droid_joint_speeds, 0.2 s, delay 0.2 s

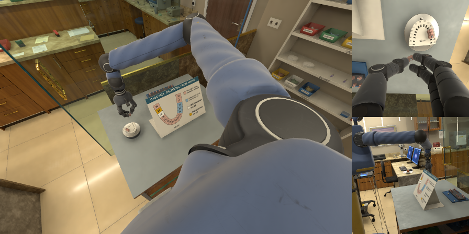R joints 88 42 -106 100 -73 -4 69, 756 -249 1016, 0 2 -100, 19 98 2, 3, tips 0 -15 176, 15 15 179, -15 7 177. Torso joints 916. Base. Head -45 52. Camera 111 -61 1725, 43 -43 -79, -71 -71 0

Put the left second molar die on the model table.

[-0.03, -0.12, 0.01, 0.08, 0.00, -0.03, 0.48, 1.00, 0.000, 0.000, 0.000, 0.000, 0.000, 0.000, 0.000, 0.000, 0.000, -0.010, 0.000, 0.000, 0.00, 0.00, 0.00]
